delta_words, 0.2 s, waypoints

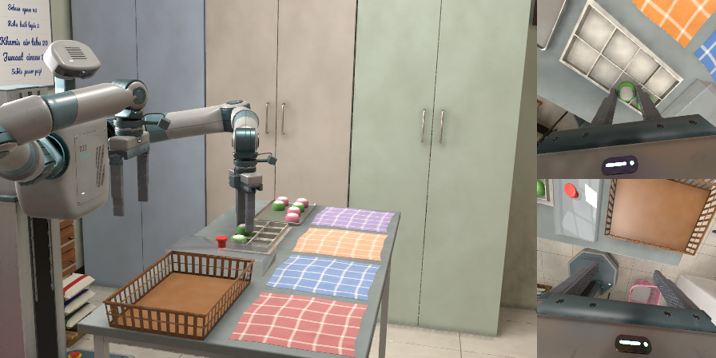R -322 367 1409, 0 100 0, -20 0 -98, 128. L -62 520 1750, 0 100 0, 50 0 -87, 45. Base. Camera 569, 0 21 98, 100 -2 0

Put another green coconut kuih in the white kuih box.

R right 0 tipaway 0 L right 1 down 14 tipaway 0 close 1
